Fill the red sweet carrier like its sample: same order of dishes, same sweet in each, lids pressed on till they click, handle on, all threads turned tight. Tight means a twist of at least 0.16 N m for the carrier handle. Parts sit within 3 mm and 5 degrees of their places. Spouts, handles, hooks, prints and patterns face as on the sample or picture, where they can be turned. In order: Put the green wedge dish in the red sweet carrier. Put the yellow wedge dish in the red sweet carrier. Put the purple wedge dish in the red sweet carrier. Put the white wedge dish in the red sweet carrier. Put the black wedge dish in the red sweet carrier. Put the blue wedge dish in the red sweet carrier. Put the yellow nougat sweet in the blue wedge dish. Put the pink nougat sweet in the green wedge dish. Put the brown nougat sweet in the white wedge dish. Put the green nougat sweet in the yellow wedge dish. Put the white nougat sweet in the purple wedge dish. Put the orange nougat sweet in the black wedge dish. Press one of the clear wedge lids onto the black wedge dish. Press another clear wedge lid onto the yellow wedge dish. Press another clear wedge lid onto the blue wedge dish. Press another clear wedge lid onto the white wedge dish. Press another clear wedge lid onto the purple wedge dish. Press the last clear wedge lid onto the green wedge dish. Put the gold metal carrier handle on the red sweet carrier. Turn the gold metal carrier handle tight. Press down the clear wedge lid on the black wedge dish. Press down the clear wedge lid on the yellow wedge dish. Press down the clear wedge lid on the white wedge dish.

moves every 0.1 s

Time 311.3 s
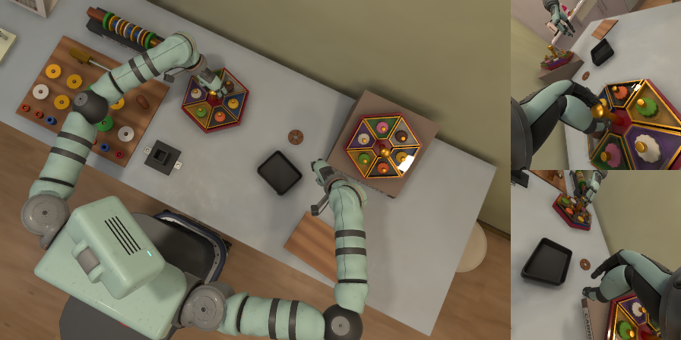C581 R547781293499600500469500595011t512523604i513556605m505536562e548723200 L470794359500600500418500557024t515480604i518443605m504443605e394755333

L499499498500528500500t497484496m500504499
L499499497500511500500
hold
hold
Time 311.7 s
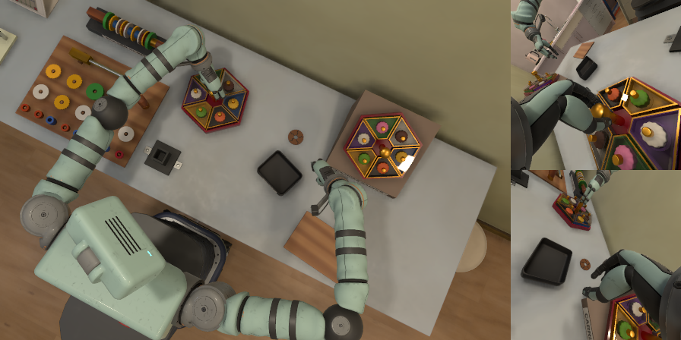C581 R547781293499600500468500595011t512523604i513556605m505536562e548723200 L470794360500600500434500576024t516480604i518443605m504443605e405752328

Lt496486497i499508498
Lt498494499i500504499m500502499
Lt501500500i500499500m500499500
Lt500501500
Lt500501500i500498500m500498500
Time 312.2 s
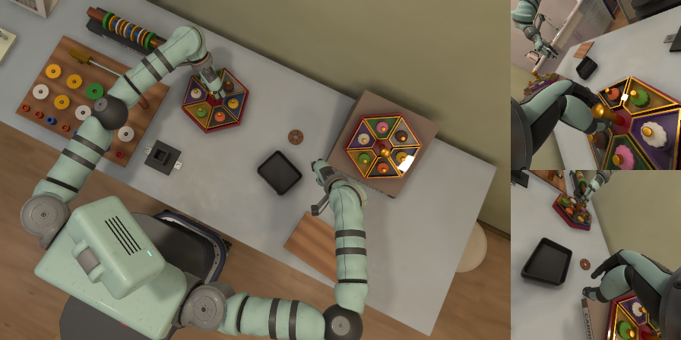C581 R547781293499600500469500595011t512523604i513556605m505536562e548723200 L470794360500600500434500575028t516482605i518442605m504442605e405752328

Lt499502500i500498500m500497500
Lt500503500i500496500m500496500
Lt500503499
Lm500498500
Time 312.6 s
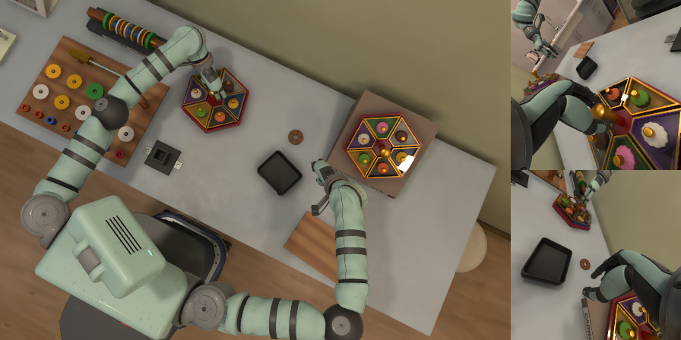C581 R547781293499600500469500595011t512523604i513556605m505536562e548723200 L470794360500600500434500576034t516485605i518438605m503438605e405752328

Lt499500500i500499500m500498500
L497498498500499500500t498499500i500499500
L498499499500486500500t497499500
L498499499500468500500
